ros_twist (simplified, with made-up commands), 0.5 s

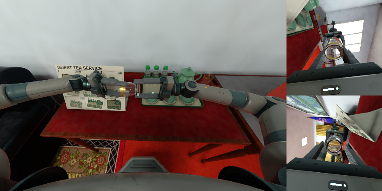R 457 32 249, -1 100 0, 0 0 -100, 90. L 452 87 249, -20 -98 0, 0 0 100, 69. Base. Head 0 50. Camera 132 1 590, 64 0 -77, 0 -100 0

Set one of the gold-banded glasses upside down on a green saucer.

right_twist: {linear: {x: 0.000, y: 0.000, z: -0.001}, angular: {x: 0.00, y: 0.00, z: 0.00}}
right_gripper: {position: 0.050}
left_twist: {linear: {x: -0.001, y: -0.001, z: 0.001}, angular: {x: 0.00, y: 0.00, z: 0.00}}
left_gripper: {position: 0.059}
cmd_vel: {linear: {x: 0.000, y: 0.000}, angular: {z: 0.000}}
head: {pan: 0.00, tilt: 0.00}
